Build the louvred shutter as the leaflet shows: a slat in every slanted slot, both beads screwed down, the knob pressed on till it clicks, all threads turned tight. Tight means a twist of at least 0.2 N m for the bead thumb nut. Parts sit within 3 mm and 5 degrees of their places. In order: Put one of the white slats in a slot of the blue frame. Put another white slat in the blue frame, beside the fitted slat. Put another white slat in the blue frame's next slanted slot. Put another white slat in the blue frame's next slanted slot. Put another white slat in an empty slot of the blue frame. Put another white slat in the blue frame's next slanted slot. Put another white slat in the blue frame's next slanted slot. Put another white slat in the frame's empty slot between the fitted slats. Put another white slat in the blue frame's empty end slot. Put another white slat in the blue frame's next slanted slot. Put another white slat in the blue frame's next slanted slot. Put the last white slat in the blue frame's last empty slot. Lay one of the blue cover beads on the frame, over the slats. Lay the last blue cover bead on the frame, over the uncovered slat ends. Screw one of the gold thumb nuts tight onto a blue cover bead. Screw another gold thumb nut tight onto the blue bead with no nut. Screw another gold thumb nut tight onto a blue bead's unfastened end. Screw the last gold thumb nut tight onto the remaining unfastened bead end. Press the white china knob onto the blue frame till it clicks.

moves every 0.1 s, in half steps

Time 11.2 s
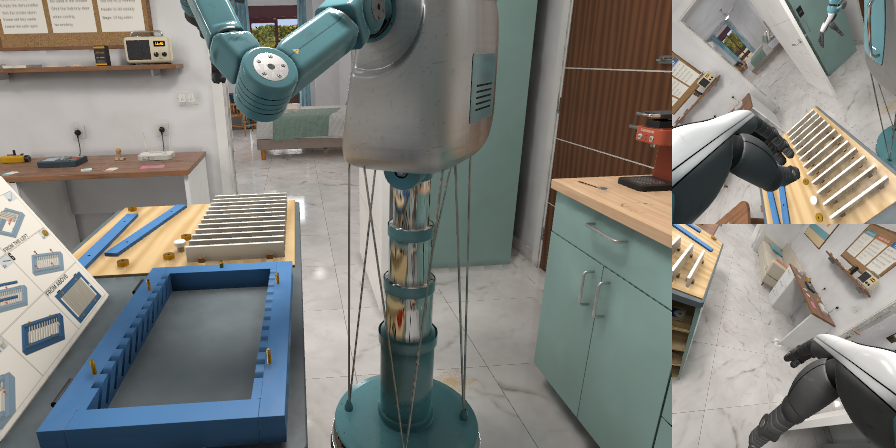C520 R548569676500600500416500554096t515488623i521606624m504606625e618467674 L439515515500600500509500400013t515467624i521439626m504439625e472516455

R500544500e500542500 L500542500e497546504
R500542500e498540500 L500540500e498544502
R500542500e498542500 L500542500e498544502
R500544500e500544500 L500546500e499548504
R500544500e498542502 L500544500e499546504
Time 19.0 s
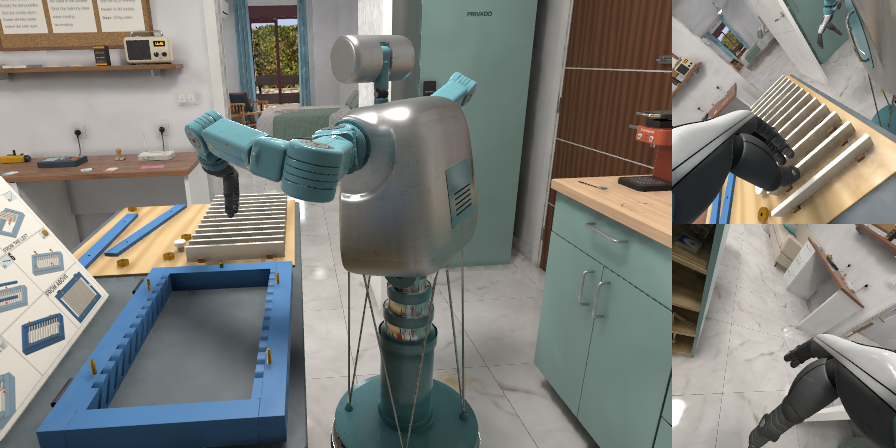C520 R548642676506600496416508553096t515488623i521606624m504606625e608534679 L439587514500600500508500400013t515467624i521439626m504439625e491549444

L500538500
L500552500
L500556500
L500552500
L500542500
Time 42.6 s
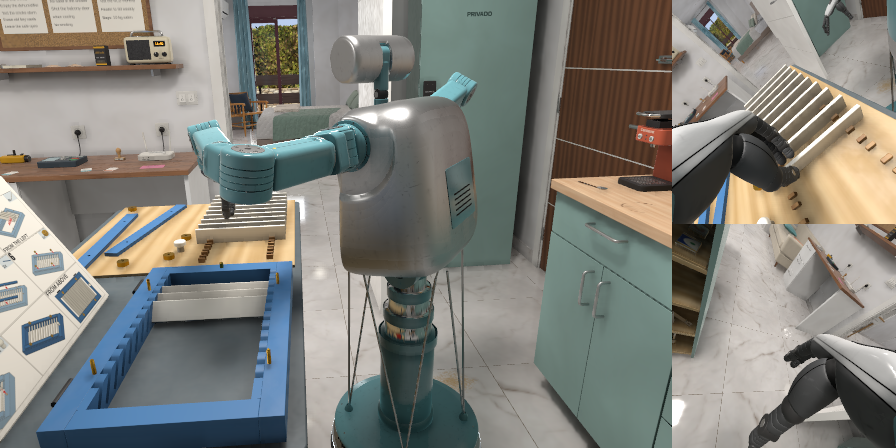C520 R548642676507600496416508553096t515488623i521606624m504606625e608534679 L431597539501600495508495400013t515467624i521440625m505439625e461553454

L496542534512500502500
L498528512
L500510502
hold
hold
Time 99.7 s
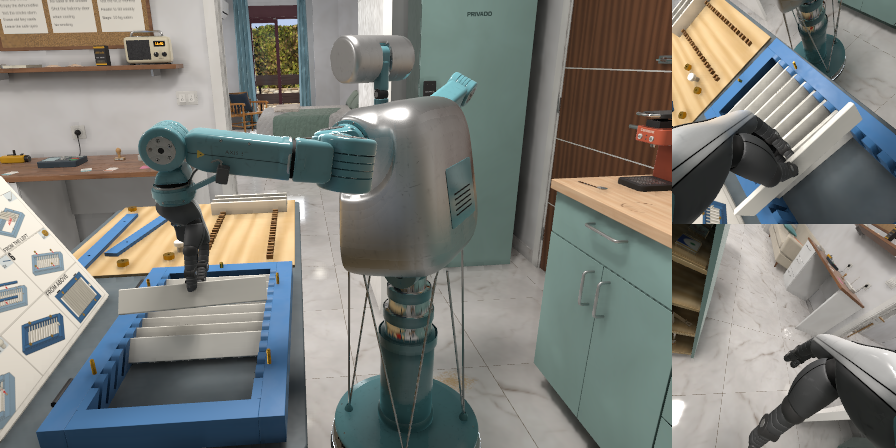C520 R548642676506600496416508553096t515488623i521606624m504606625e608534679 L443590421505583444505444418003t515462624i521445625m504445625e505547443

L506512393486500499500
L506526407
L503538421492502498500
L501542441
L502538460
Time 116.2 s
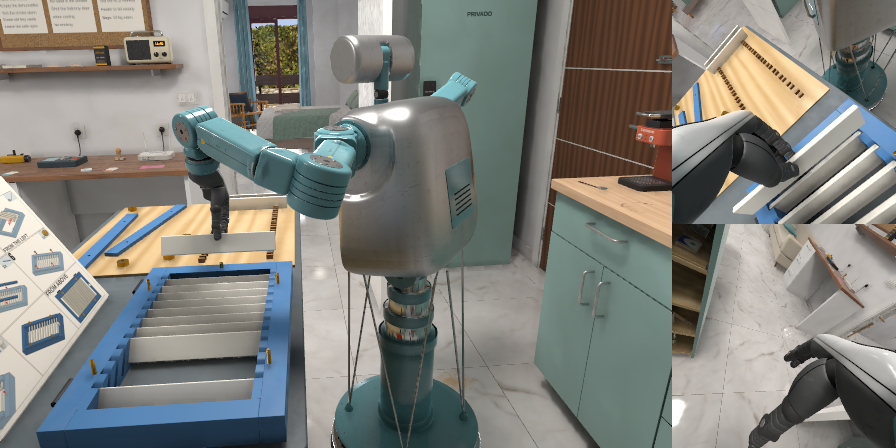C520 R548642676506600496416508553096t515488623i521606624m504606625e608534679 L439590477503591458505457410003t516463625i522446626m505445626e493556443

L506502385486500499500e553470498
L506502385486500499500e549462501
L506500385486500499500e536470503
L506500385486500499500
L506502383486500499500
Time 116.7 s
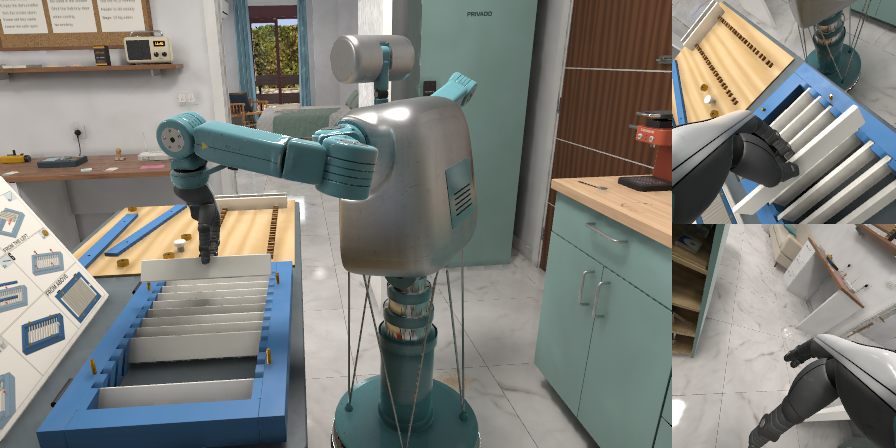C520 R548642676506600496416508553096t515488623i521606624m504606625e608534679 L441590447503585448505448415003t516463625i522446626m505445626e505549443

L506502383486500499500
L506502385486500499500
L507506389488502500500
L506512393488502498500
L504526403490500498500
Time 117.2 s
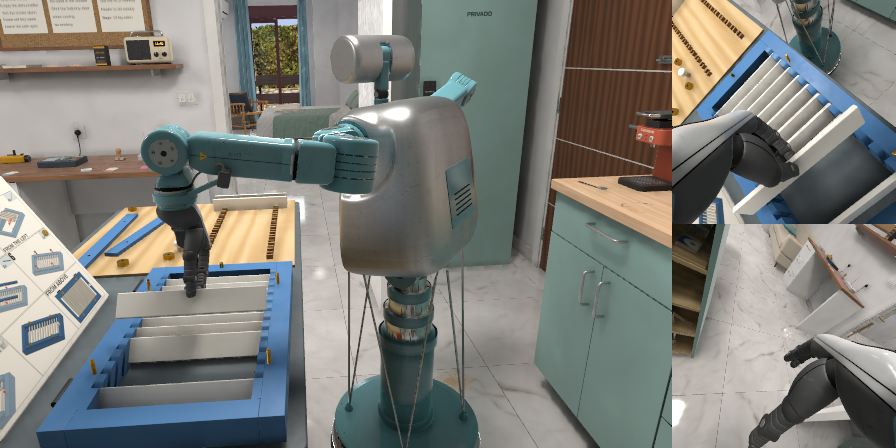C520 R548642676506600496416508553096t515488623i521606624m504606625e608534679 L443592418504580440504440420003t516463625i522446626m505445626e506547444

L503540419492500498500
L503542442
L501536462
L500522480
hold
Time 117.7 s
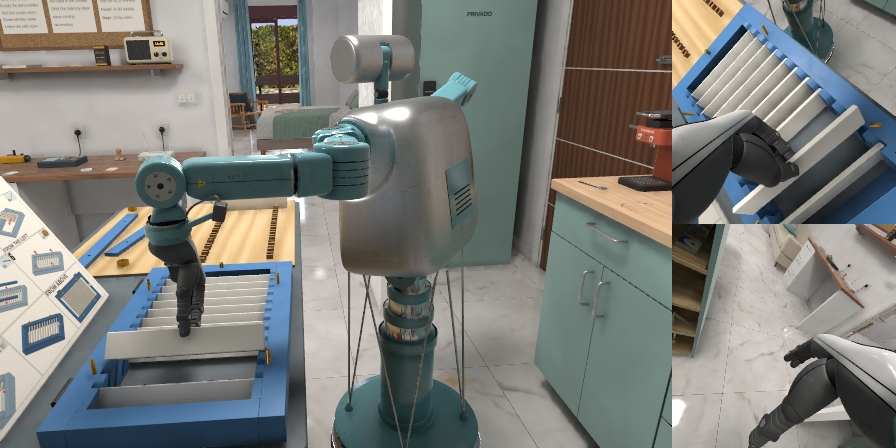C520 R548642676506600496416508553096t515488623i521606624m504606625e608534679 L444600406504579438504438421003t516463625i522446626m505445626e503549443

hold
hold
L501504496499498504500
L500508492499496504500
L500512490
L498512489498498502500
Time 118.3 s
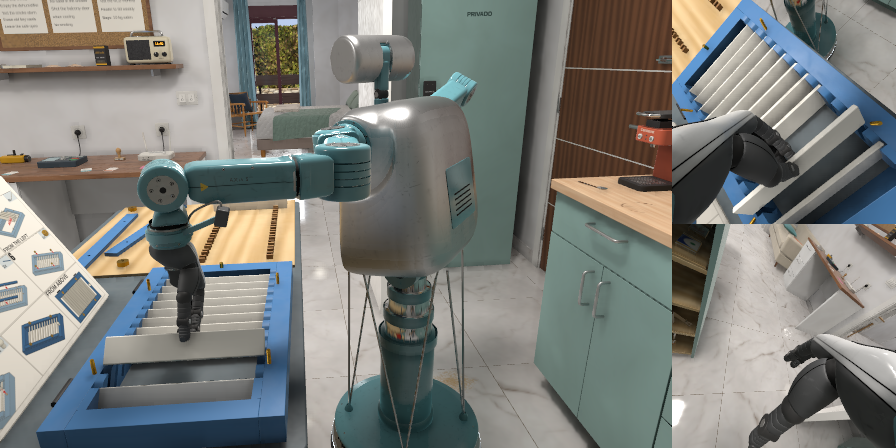C520 R548642676506600496416508553096t515488623i521606624m504606625e608534679 L444602405504578438506438422003t516463625i522446626m505445626e503550443

L499510494
L500508498500500500500
L500508498
L499508494
L500508492
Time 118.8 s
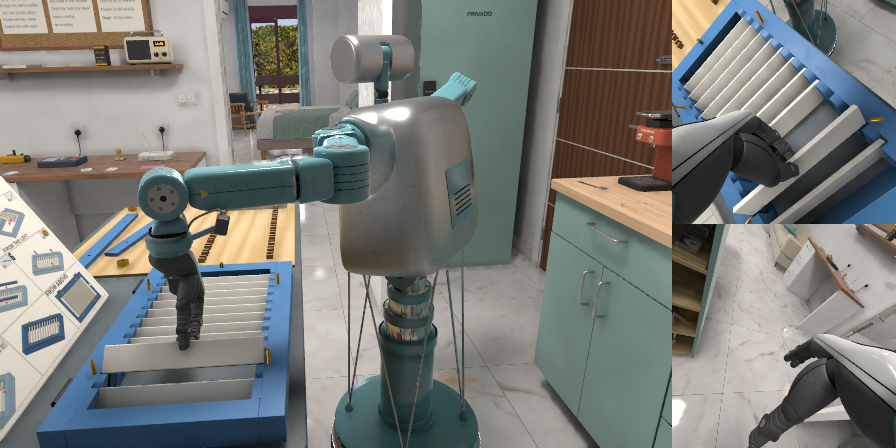C520 R548642676506600496416508553096t515488623i521606624m504606625e608534679 L444604403504578438507437422003t516463625i522446626m505445626e503551443

L502508492e498512500
L501506494
hold
hold
hold
L500502498
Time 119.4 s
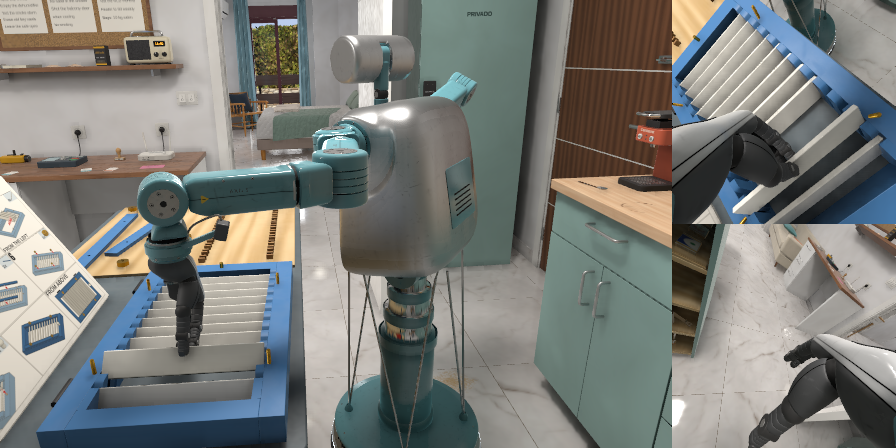C520 R548642676506600496416508553096t515488623i521606624m504606625e608534679 L444605402504578438507437422003t516463625i522446626m505445626e503552443

L499508494
L500516488
L501520482t502488496i499508497m500504498
L502522480t501496499i499503499m500501499
L499522482t500501500i500499500m500499500
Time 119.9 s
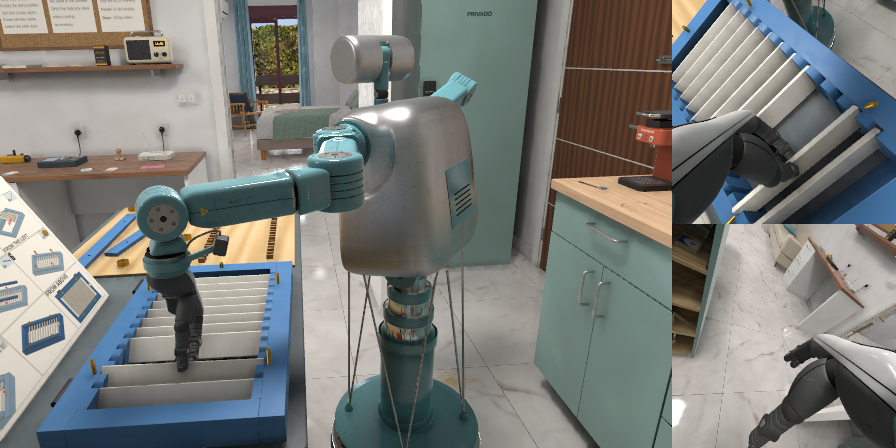C520 R548642676506600496416508553096t515488623i521606624m504606625e608534679 L444610398504578438507438422004t516464625i522445626m505444626e501554443

L500514490t500501500i500499500m500499500
Lt500502500i500498500m500498500
Lt500502500i500498500m500498500
Lt500504500i500496500m500496500
Lm500496500
Lt500501500i500496500
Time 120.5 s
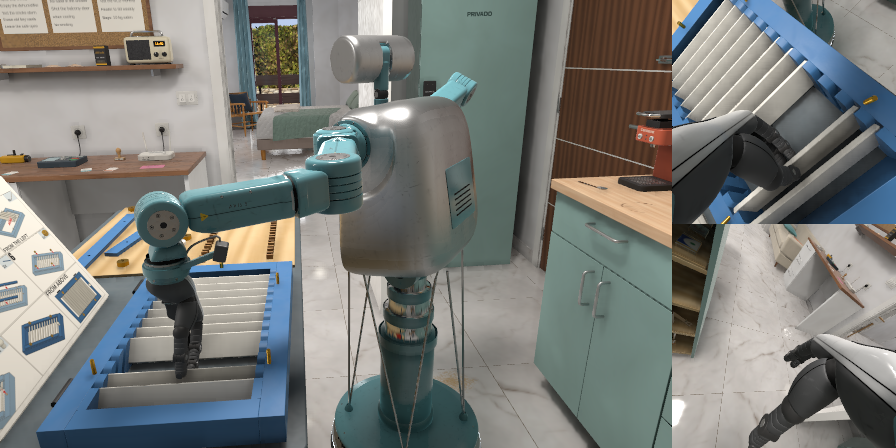C520 R548642676506600496416508553096t515488623i521606624m504606625e608534679 L444611397504578438507437422013t516468625i522441626m505440626e500555443

Lm500499500
L500490508i499499500
L500472522i499500499
L497458548502500500500
L495458577504500499500t500499500
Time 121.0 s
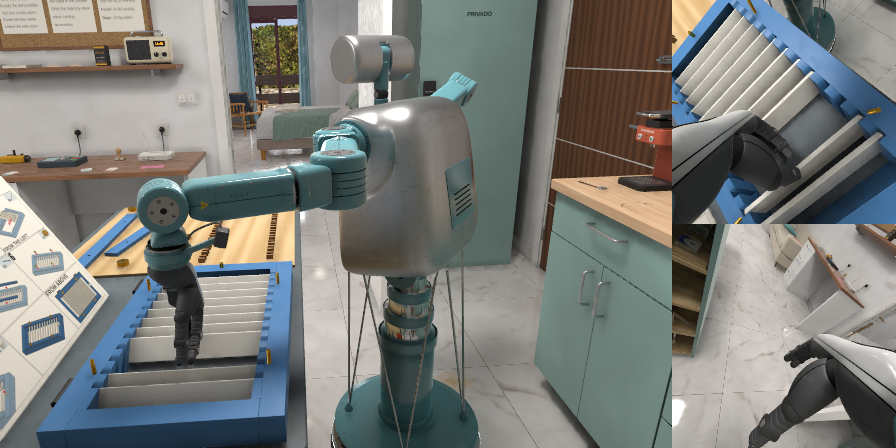C520 R548642676506600496416508553096t515488623i521606624m504606625e608534679 L444606402504578438507438422014t516468625i521439625m505439626e503553443

L494468597508500500500
L494482605510500500500
L495492609510500500500
L495496609512500500500
L493496611512500500500e504512499
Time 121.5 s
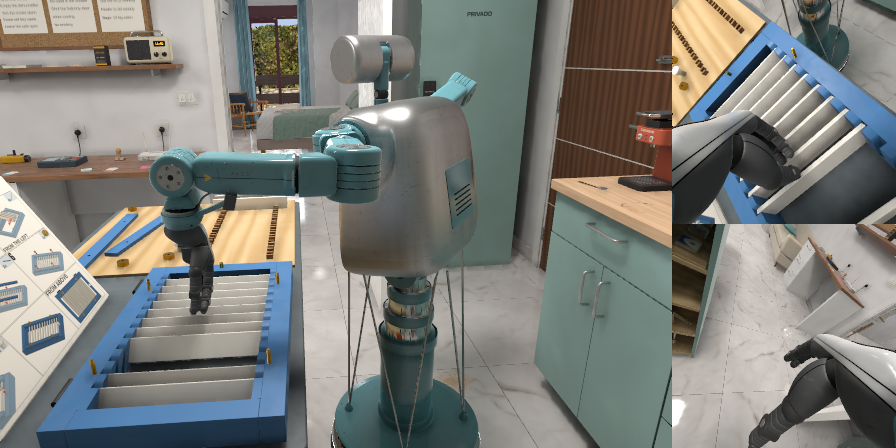C520 R548642676506600496416508553096t515488623i521606624m504606625e608534679 L442601430503583444507444418013t516467625i521439625m505439626e508551443

L493496611512498500500
L493498611512498500500
L493498611512500500500
L493496611512500500500
L493496611512500500500e470510498
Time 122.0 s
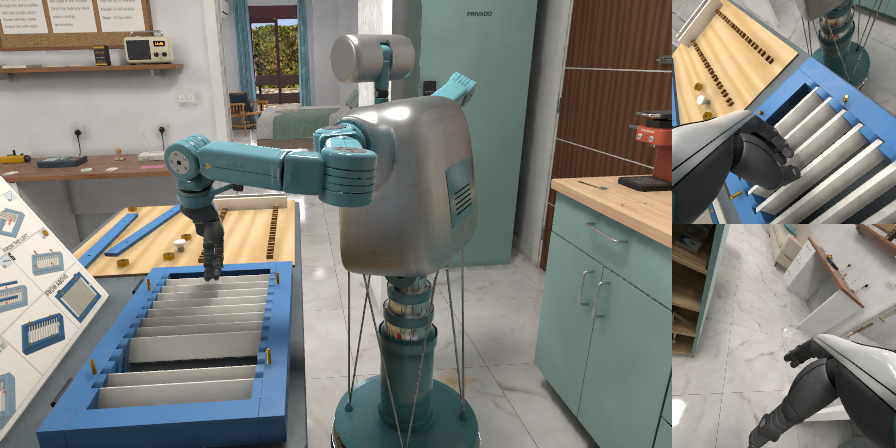C520 R548642676507600496416508553096t515488623i521606624m504606625e608534679 L440600459503587451507451413013t516467625i521439625m505439626e505552443

L493496611512500500500e462512499
L491496610512500500500e455508500
L493496611512500500500e447504502
L493496611512500500500
L493496611512500502500
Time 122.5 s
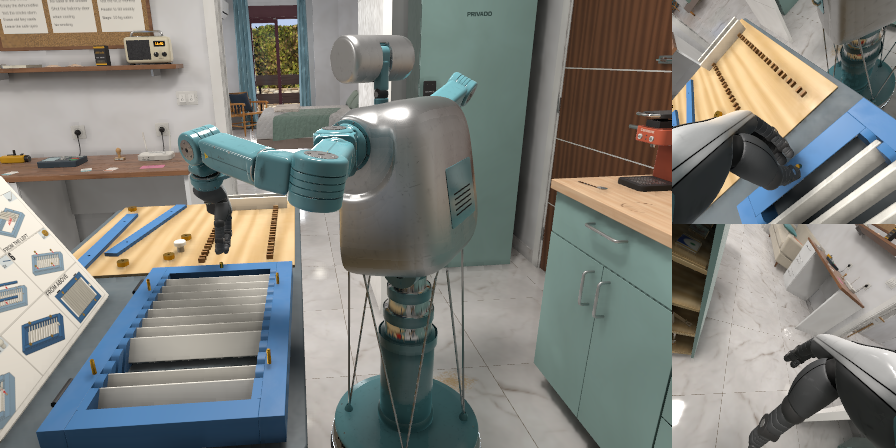C520 R548642676506600496416508553096t515488623i521606624m504606625e608534679 L439599489503592460507460409013t516467625i521439625m505439626e491554443

L493496609512500502500
L493496609512500500500
L493496611512500500500
L493496611512500500500
L493496609512500500500
